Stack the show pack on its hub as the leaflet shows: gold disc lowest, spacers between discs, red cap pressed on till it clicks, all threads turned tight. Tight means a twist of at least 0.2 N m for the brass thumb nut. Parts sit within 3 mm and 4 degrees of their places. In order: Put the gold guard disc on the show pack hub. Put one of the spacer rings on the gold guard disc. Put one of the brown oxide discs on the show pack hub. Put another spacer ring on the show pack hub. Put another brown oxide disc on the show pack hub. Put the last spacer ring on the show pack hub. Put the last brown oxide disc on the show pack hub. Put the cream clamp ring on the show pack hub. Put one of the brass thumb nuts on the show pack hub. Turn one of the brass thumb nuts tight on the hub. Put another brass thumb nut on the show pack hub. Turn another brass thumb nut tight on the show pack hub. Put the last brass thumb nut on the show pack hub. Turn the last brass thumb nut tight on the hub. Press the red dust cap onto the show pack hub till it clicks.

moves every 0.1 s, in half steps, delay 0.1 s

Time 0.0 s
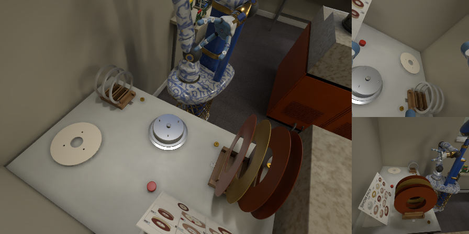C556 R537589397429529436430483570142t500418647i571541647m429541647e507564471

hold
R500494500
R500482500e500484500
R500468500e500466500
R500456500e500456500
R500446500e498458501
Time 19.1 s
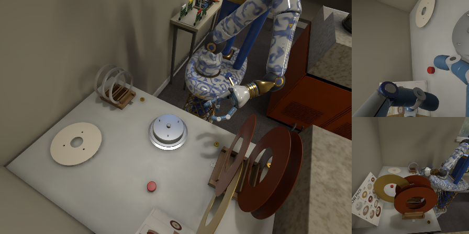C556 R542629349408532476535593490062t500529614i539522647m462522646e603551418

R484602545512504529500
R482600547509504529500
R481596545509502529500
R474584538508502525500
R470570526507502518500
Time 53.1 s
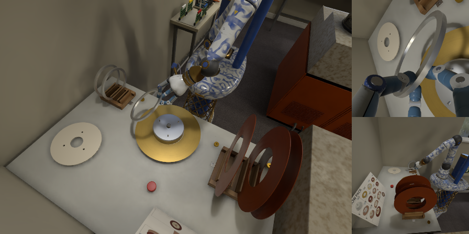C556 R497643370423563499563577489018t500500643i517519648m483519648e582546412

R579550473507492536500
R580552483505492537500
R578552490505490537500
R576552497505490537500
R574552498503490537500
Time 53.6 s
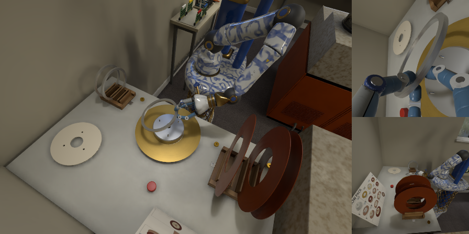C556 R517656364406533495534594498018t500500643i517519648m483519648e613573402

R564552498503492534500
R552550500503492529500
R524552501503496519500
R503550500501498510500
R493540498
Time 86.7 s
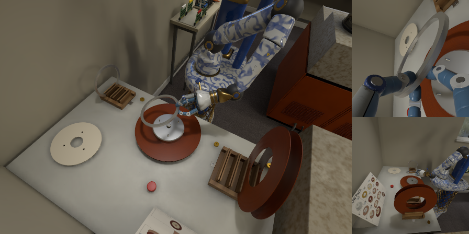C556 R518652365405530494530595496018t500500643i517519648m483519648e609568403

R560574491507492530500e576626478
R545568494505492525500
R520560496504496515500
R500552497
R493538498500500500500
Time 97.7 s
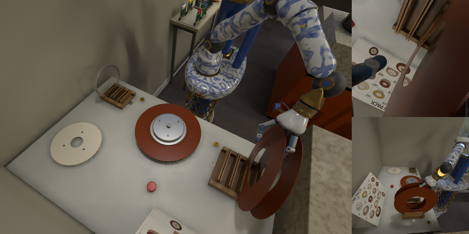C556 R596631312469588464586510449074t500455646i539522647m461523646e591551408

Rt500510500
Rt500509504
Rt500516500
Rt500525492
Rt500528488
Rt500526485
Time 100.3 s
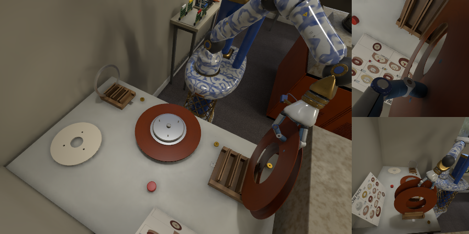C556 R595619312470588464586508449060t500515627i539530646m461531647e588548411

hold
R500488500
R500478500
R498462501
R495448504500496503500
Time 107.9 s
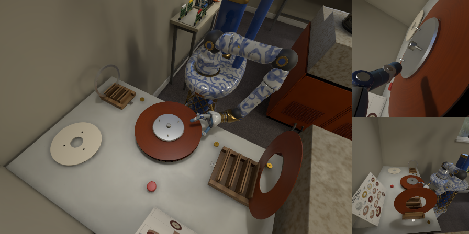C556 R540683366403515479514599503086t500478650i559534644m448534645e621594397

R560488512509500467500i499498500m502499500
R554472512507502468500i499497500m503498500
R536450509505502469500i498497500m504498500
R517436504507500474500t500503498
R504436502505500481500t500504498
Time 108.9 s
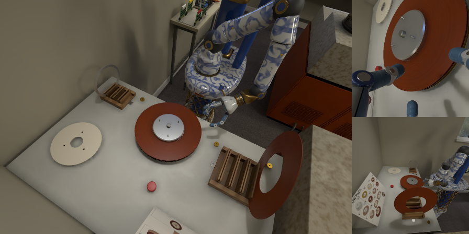C556 R553665369417553482552585512078t500482647i557531644m452532645e601556410

hold
hold
R494494500500502500500t500499499i490496502m505493501
R486486499499502498500i485493502m510490501
R473474499498504494500t500499500i485493502m510491501
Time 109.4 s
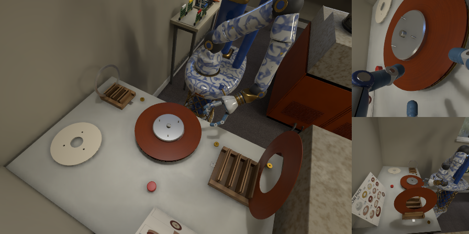C556 R552664369417553483552585511073t500482647i553530645m454529646e600554410

R460462499497506490500i488493501m510493500
R445448500496508485500i489494500m510494500
R433436501493508482500i490494500m510494500
R422430503492508481500i490494500m510494500
R416428508493510480500i490494500m510494500
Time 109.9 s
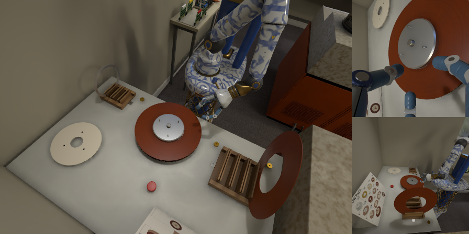C556 R539651369424563485563578504046t500481647i534520646m469518647e579540422

R412430514492510478500i490494500m510494500
R412432519490510479500i490494500m510494500
R410438526490508482500i490494500m505498500
R409444532490508482500i496498500m504498500
R410448539489508481500i496498500e438502600
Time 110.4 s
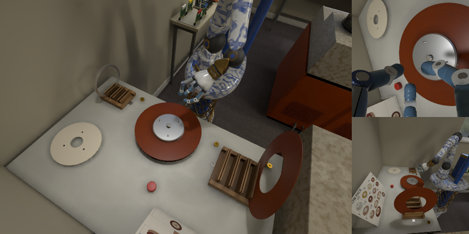C556 R515634374437576485577563493026t500481647i520511647m482511647e556533448

R408454546489508481500e446510598
R409462553487508482500e454516594
R410466558486508483500e461520588
R411474562486508483500e466524584
R412482566487508485500e468530577
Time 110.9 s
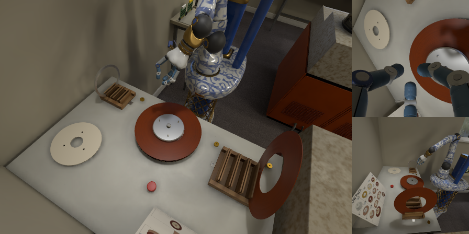C556 R491623387451585480587546481023t500481647i517510647m483510647e544537473

R413490568487508485500e467534572
R413496571489508483500
R414504572489508483500
R413512571489508483500
R410518568490508482500
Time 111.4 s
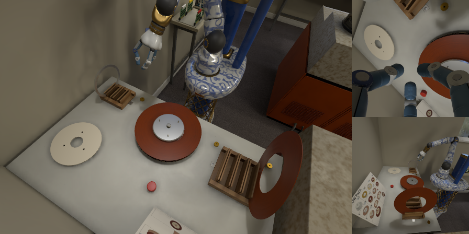C556 R468623406464589472591528471023t500481647i517510647m483510647e533548491

R412524563493508482500
R408530559495508481500e432560531
R407532555495508481500
R408538552495508478500
R409540548496508480500
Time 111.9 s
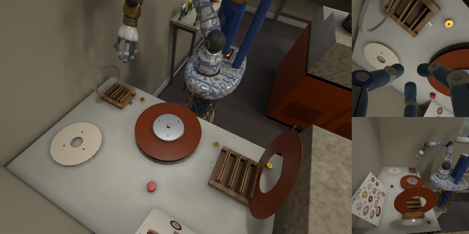C556 R444631422480592467593508463023t500481647i517510647m483510647e514565499

R414542544497506481500
R421540540496506483500
R433534533497506487500
R448526525497506490500
R466516516499504493500
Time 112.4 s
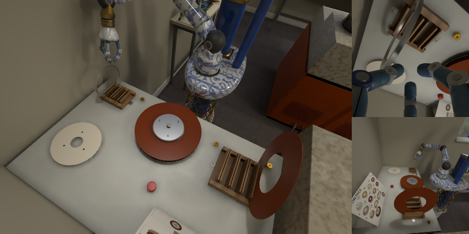C556 R424642433494593464591490459023t500481647i517510647m483510647e498582495

R479510510500502497500
R491504505
hold
hold
hold
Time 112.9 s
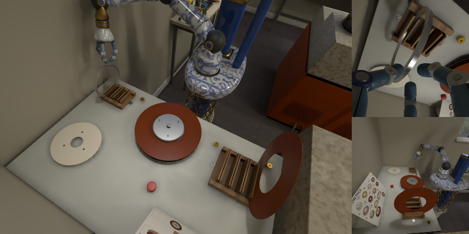C556 R420644435496593464590487458023t500481647i517510647m483510647e496584494

hold
R499498498
R499496498
hold
hold
R500500500
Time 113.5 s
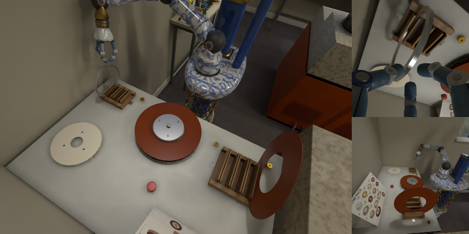C556 R420643435496593464590487458023t500481647i517510647m483510647e496583494

hold
R502502499
R503506497
R506514495501502502500
R509524492501504504500
R506528492502504506500
R496528495502502506500
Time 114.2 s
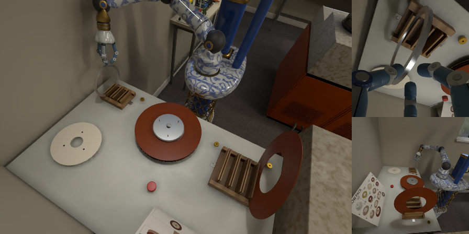C556 R422647434494593464589489456023t500481647i517510647m483510647e497583495

R492522496504502505500
R493516498503502503500
R496508498
R497504500
R498500501501500502500
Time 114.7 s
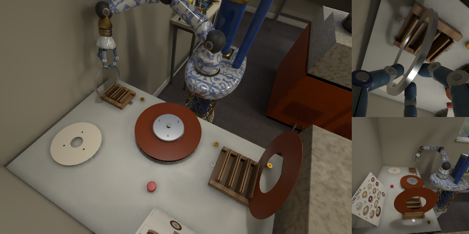C556 R420652433491594466589493455023t500481647i517510647m483510647e496584495

hold
hold
hold
hold
R500502500
hold
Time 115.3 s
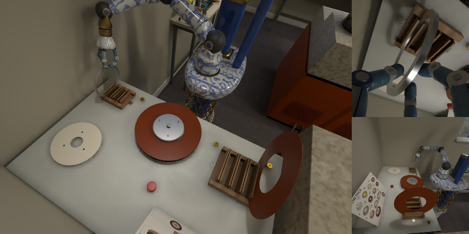C556 R420652433490594467589494455023t500481647i517510647m483510647e496584495

hold
hold
Rt500514498
hold
Rt500513497
Rt500516494
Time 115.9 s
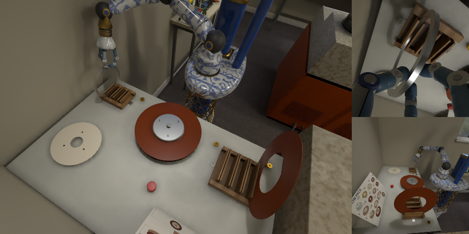C556 R420652433490594467589494455017t500491647i517512647m483512647e496584495

Rt500518491
Rt500519490
Rt500520488
Rt500519487
Rt500517487
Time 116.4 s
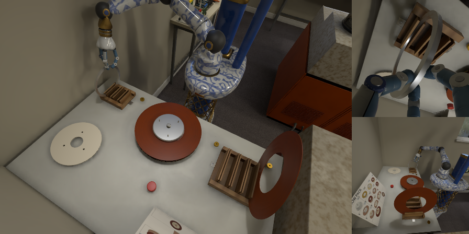C556 R420652433490594467589493455017t500499644i517518647m483518648e496584495

hold
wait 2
R501490502
R501482502
R500468500
R499460498
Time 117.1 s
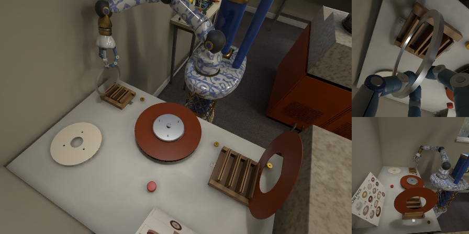C556 R420649433490594467589493455018t500500643i517519648m483519648e497583495

R502464499
R500476500
R500488500
R500496500
hold
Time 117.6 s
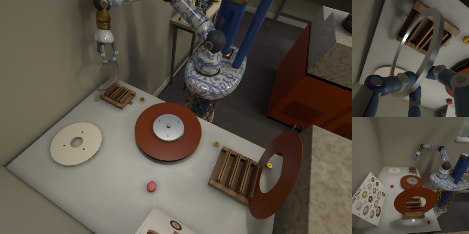C556 R420643433490594467589493455019t500501642i517519648m483519648e497581494

hold
R500490500
R500480500
R502464499
R503450497501500504500
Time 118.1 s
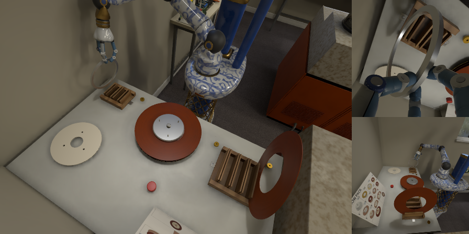C556 R420639433490594467589494455019t500501642i517519648m483519648e498579493

R510440494506498513500
R524434488511498522500
R548436473513496528500
R566446457513494531500
R580462446512494529500e584416484
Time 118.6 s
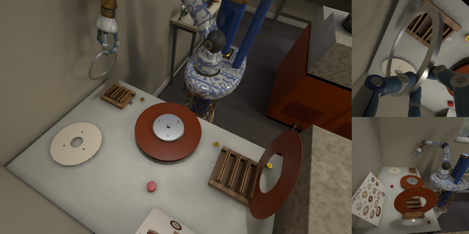C556 R428623428471592475589516458019t500501642i517519648m483519648e511563493

R589474441512494527500
R591484437511494522500
R585490433511494519500
R581496429513494518500
R580500425513494518500
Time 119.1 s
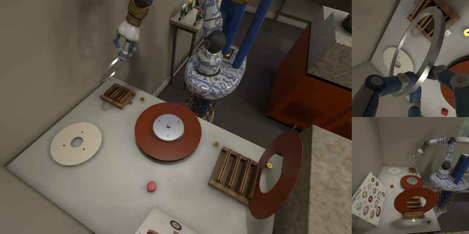C556 R451620411452586484585540466019t500501642i517519648m483519648e532544481

R579504423513496518500
R576510423513496518500e554462412
R576520426514496520500e552472407
R577528427514494520500
R577534430512496521500
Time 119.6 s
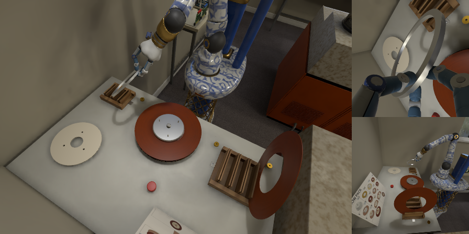C556 R471624390438578492577559475018t500500642i517519648m483519648e548534455

R578538434514496522500
R579542439513496525500
R580544443512494529500e591522384
R582548449510494531500e606538387
R585550455510494531500e615554395
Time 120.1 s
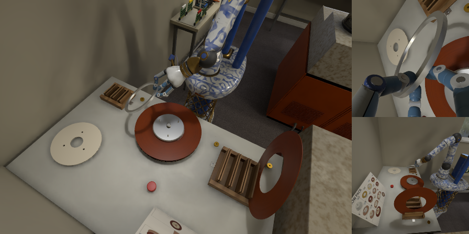C556 R493635374420560497560579486018t500500642i517519648m483519648e571538424

R584554460509494532500
R584558466507492533500
R582562473507492533500
R581568479507492533500
R581572484507492533500
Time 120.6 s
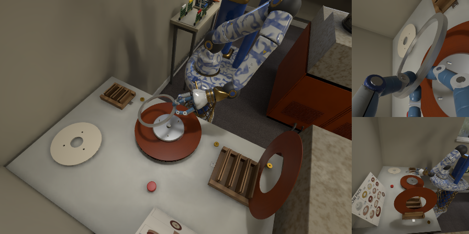C556 R515651366406533494533594495018t500500642i517519648m483519648e603562403

R576572488507492533500
R565570490505492530500
R549566493503494526500
R522560495503496516500
R500550497e517564489
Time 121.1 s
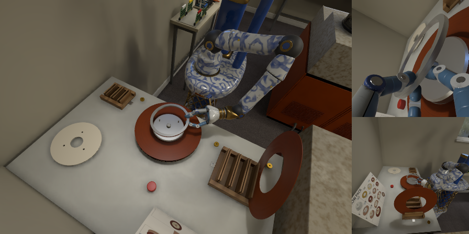C556 R530669363401509490509600501018t500500642i517519648m483519648e620591397

R494536500e510542494
R497522500e503522495
R500510500e499508496
hold
hold
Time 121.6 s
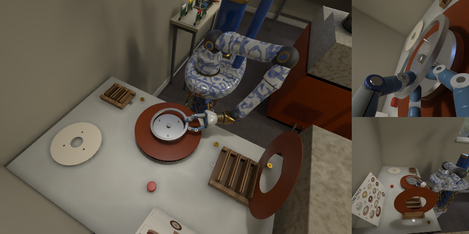C556 R529675363401509489509600501018t500500643i517519648m483519648e621597395

hold
hold
R494500500500500500500
R490504498500500497500
R490510498
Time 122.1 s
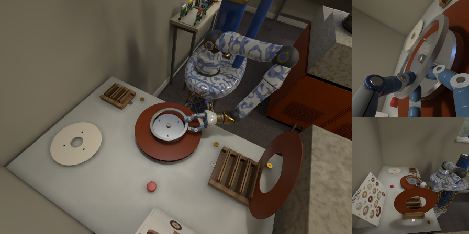C556 R528675363401510489510599501018t500500643i517519648m483519648e620597395

R493514498500500497500
R496516498
R500516500
R506514500
R507512502
